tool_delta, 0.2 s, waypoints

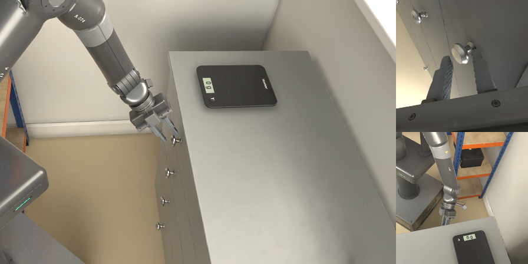R 62 973 765, 61 78 -14, 78 -55 31, 29. Camera 1046, 12 77 62, 99 -15 0

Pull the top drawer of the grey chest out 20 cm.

R501500511500500500500
